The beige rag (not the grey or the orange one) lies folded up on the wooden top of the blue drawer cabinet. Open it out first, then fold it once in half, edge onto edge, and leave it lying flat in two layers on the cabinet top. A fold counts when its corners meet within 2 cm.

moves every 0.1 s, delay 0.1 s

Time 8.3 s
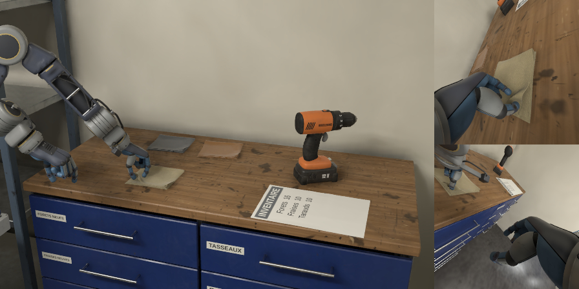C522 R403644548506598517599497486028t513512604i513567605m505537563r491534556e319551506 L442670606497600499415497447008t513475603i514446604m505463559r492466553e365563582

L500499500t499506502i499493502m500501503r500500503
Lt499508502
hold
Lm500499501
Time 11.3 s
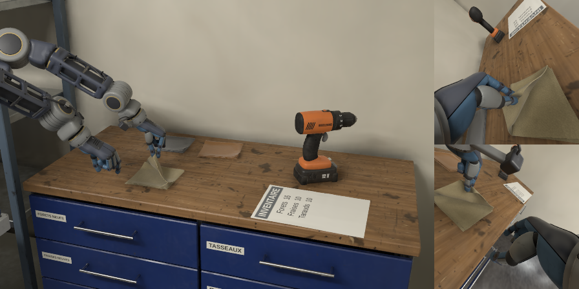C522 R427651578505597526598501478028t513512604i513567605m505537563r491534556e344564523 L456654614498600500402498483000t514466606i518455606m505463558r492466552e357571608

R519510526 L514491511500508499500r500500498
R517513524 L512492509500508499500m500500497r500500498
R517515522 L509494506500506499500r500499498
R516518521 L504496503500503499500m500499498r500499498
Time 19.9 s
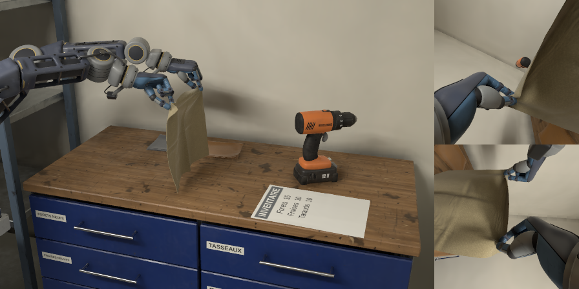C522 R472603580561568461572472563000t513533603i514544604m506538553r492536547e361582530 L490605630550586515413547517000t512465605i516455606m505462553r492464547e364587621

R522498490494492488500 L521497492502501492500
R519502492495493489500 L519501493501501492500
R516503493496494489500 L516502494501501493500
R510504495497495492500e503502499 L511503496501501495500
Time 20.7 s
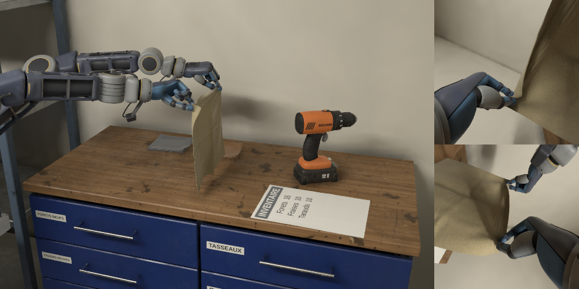C522 R486604575583546467551465579000t513533603i514544604m506538553r492536547e364584528 L502606626562576517422559521000t511465605i516455606m505462553r492464547e373593619

R476524506498499503500 L477523506502500506500
R471528507497498503500 L473528508502500507500
R467531508496497504500 L470531509503500508500
R463533510496497504500 L467533510503499509500
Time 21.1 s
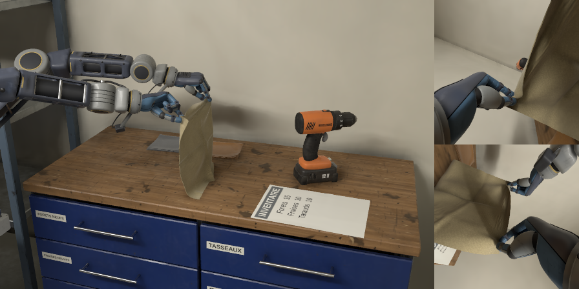C522 R476614578582547467550469581000t513533603i514544604m506538553r492536547e359578529 L494616629556580520418552522000t511465605i516455606m505462553r492464547e365589622

R460536512496497504500 L464535510503499510500
R458537512496497505500 L463536511504499510500
R458537512495497505500 L463537512504499511500
R458536512495497505500 L463537511503500511500
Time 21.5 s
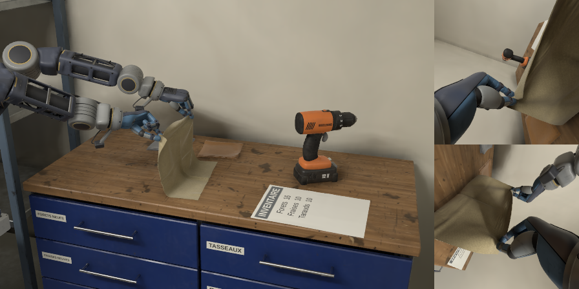C522 R460630583580550468548477585000t513533603i514544604m506538553r492536547e354574528 L479632633544586525411539523000t511465605i516455606m505462553r492464547e356583623

R458536512495496505500 L463537511503500511500
R460534512495496505500 L464537511504499511500e489497503
R462533511495497505500 L465536510504499511500e492497501
R465530510495497505500 L467535510504500511500e495498500
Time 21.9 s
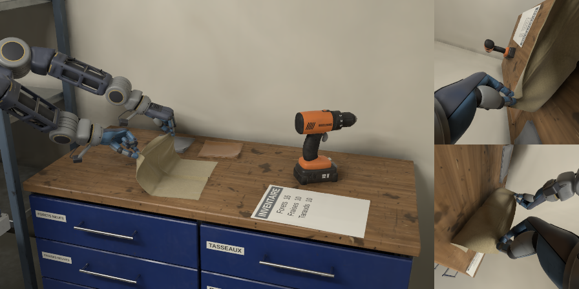C522 R443646589579554469544487589000t513533603i514544604m506538553r492536547e351573531 L463648639530591529406523524000t511465605i516455606m505462553r492464547e350581624

R468527509495497504500 L470533510504500511500
R472523508495498504500 L474530508503499510500
R476520507496498503500 L478527506502499508500
R483515504498499502500e497503509 L484521504502500505500
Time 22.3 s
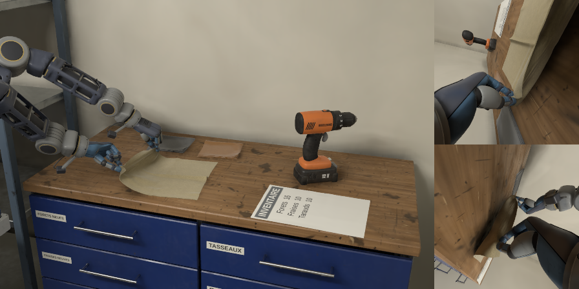C522 R429658593576556468541497591000t513533603i514544604m506538553r492536547e350575535 L450663643515593534403507524000t511465605i516455606m505462553r492464547e349580623

R488511502499499501500 L490515502501500503500
R493506501t501505498i501496498m500500502r500499502 L494509501501500502500t502490497i499511496m500501502r500501502
R495502501t500498500i499504500m500500504r500499504 L496505501t502498498i499504498m500500505r500501504
Rt500494501i499508501m500498507r500497506 L496504501t502507499i498495499m500501508r500502508
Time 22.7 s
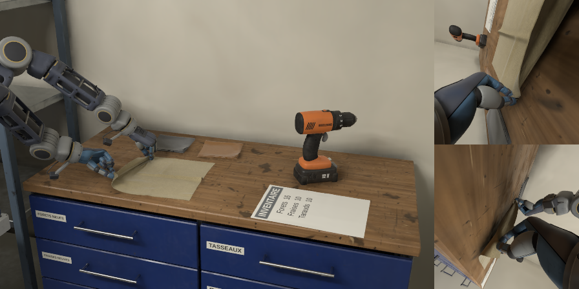C522 R424664595576557468539499592000t513533603i514544604m506538553r492536547e349576538 L445670644510593536403501524000t511465605i515455606m505462553r492464547e351580622

R497498500t500491501i499510501m500499507r500498506 L495503502t503504499i499497499m500501507
R496498501t500492501i499509501r500499505 L494503502t503510500i498490499
R496498501t500493501i499507501 L494502502t501507500m500500502r500500502
R496497500t500495500i500505500m500500501 L494502501t501510500i499488499
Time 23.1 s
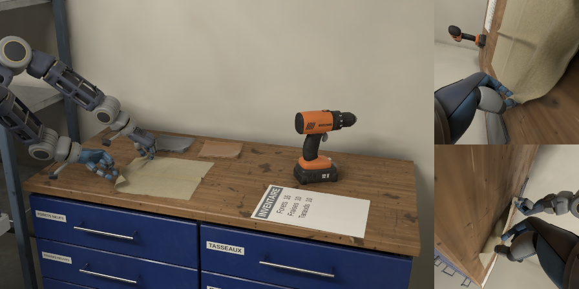C522 R423664595576557468539499592008t513525604i513554605m506536561r492533554e349576538 L444671645510593537403501524000t512470604i513451605m505464562r492466555e350579622

R497496500500500501500t500495500i500504500 L494501501t501512501i499487500
R497495501500502502500t500497500 L494501501t501513501i499488500
R497494501501505503500t500497500i500503500 L495500501t502515501i500489500
R497492501503508505500 L495500501t502513500
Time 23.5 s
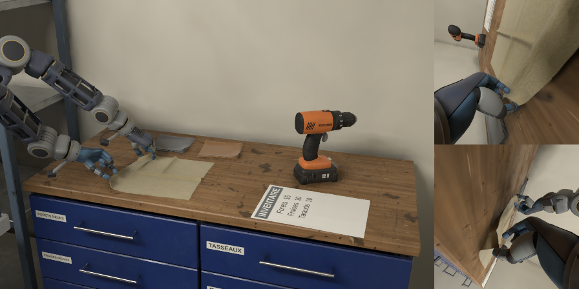C522 R422663595574558467540500592016t513519604i513559605m506536562r492533556e348575538 L442671645510593537403501524016t511478604i512437604m505464562r492466556e349579622

R498490501504510508500t500498500i500502500 L495498501t503511500i501499501
R498489501505511509500 L496492500i500504501
R498488501506512509500t500498500i500502500 L497484499t501500500i500502501
R498490500505511508500 L498477500t499490500i500505500m500500499r500500499
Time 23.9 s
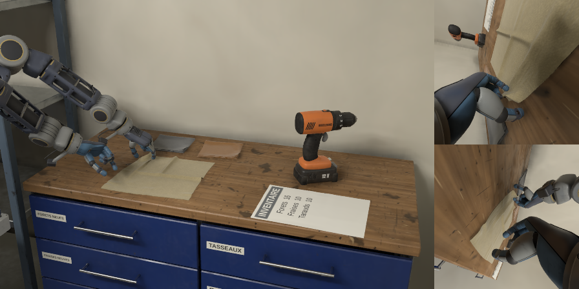C522 R421660596563567461553500585019t512517604i513562605m506536562r492533556e346574539 L441670646509593536403500524031t514492604i513433605m505464562r492466556e347579623

R498492500505509506500 L498476500t499493500i500503500m499500500r500500499
R498495500503505503500 L498484499t499497500i500503500m499500500
Lt500494499i501507499m500500498r500500499
Lt500499500i500502500m501500500r500500501
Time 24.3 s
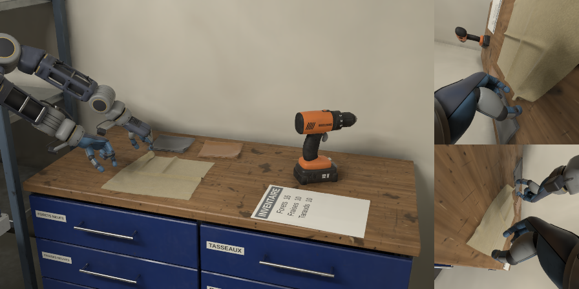C522 R421657596551575459563500578021t512516604i513563605m506536562r492533556e346573538 L441662646510593536403501524022t513485604i513437605m505464562r492466555e342578624

R499498499500500500500 Lt500495500i500505500m501500499r500500499
Lt499502501i499496501m500500501r500500501
hold
R498499500 L500499501
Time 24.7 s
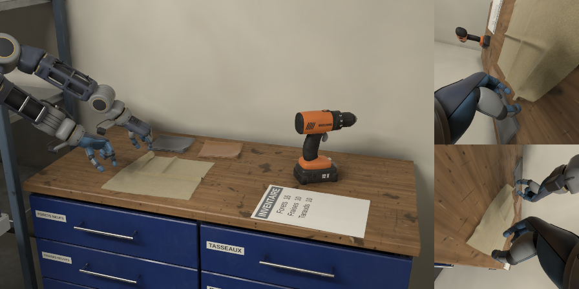C522 R421657596551575459563500578021t512516604i513563605m506536562r492533556e346573538 L441662646510593536403501524017t513482604i513440605m506464561r492466555e342578624

L505500505500501500500i500499500m500500501
L510501508500502500500t500501500
L511502509
L511503508500501499500
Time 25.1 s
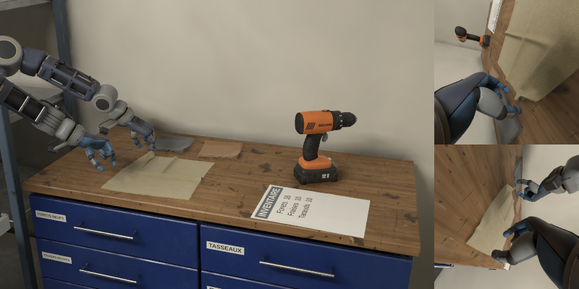C522 R421657596551575459563500578021t512516604i513563605m506536562r492533556e346573538 L443662648510593536403500525021t512484605i512437606m505464562r492466556e343581627

L508506505
L504508502500501500500
L503509500
L502509498
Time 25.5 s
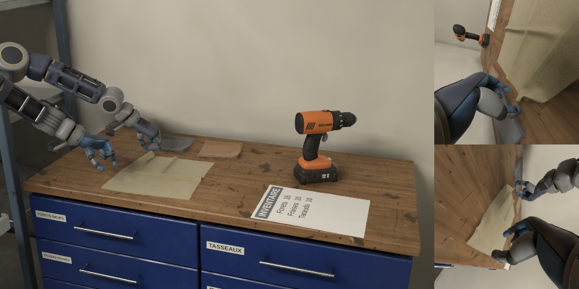C522 R421657596551575459563500578021t512516604i513563605m506536562r492533556e346573538 L447665650511593536404501527022t512484605i512437606m505464562r492466556e345586630

L503505492e508499496
L504502486e509494492
L503503489e508495493
L500505495e506498496
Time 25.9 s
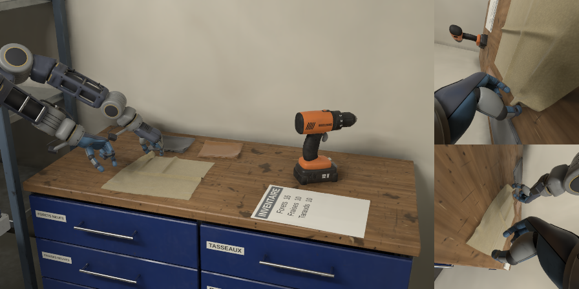C522 R421657596551575459563500578021t512516604i513563605m506536562r492533556e346573538 L449668647511593536404501527022t512485605i512437606m505464562r492466556e349586629

L499505498e504500498
L498505499e503501499
Le502501500
Lt501500500
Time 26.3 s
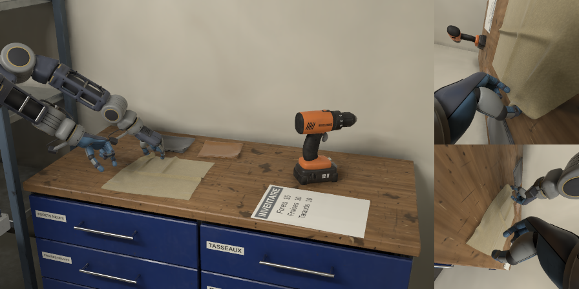C522 R421657596551575459563500578021t512516604i513563605m506536562r492533556e346573538 L450671646511593536404501527022t512485604i512437605m505464562r492466556e351586627

hold
hold
R503499498502504503500 Lt502503500i501497500
R507499497505509505500 L496502501t502506500i501494500
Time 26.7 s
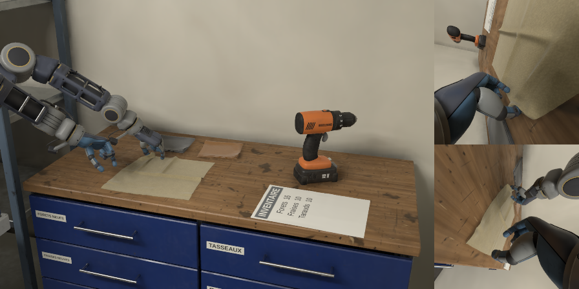C522 R421657596550576458563500577021t512516604i513563605m506536562r492533556e346573538 L450671646511593536404501527022t512485604i512437605m505464562r492466556e351586627

R509499496506511506500 L495502501t502507500i501493499
R509500496507511507500 L495502502t502509501i500492500
R510499495508512507500 L496501502t502509501i500492500
R510499494509513507500 L495501502t503511500i500494500
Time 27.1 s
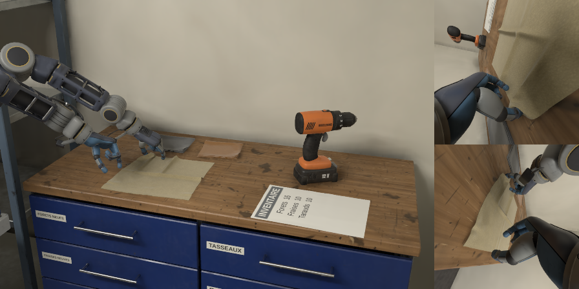C522 R425657594536584459575500566021t512516604i513563605m506536562r492533556e349575537 L449671646511593536404501527030t511489604i513429605m505464562r492466556e350586628

R510500495509513506500 L495502502t504510499i500498500
R511500494509513506500 L495501502t505511499i500498500
R511499494510513506500 L494501502
R511500494511513505500 L494501502t504509499i500496500
